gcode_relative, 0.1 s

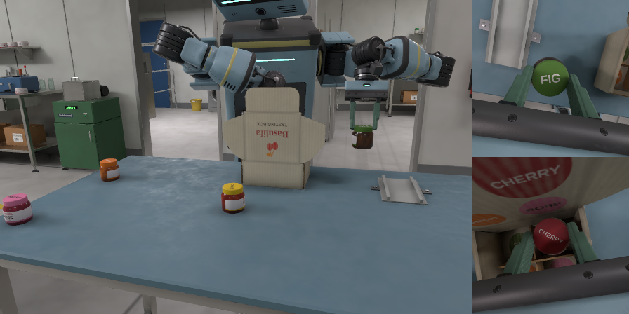R 466 -38 88, 51 -15 -85, -25 -97 1, 47. L 450 242 157, 35 -11 -93, -26 -97 1, 48. Base. Camera 1433 -60 355, -96 -5 -28, -5 100 -3

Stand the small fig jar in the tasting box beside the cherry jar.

T1 G91 G1 X0.6 Y0.4 Z-6.1 A0.0 B0.0 C0.0 S38.1
T2 G91 G1 X0.0 Y0.0 Z0.0 A0.0 B0.0 C0.0 S38.2
